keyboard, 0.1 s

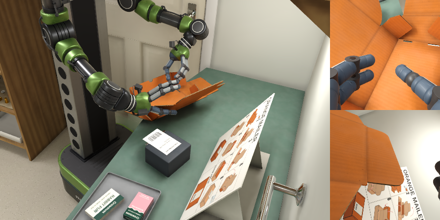R 48 718 960, 97 -3 22, 2 -98 -21, 126, tips 0 -75 146, 12 74 147, -12 74 147. L 52 787 1208, -23 52 -82, -80 38 47, 28, tips 0 23 146, 12 -22 146, -12 -22 146. Base. Camera 908, 1 62 78, 100 -2 0

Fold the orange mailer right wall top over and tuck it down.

L> a6 w5 i3 e1 l3
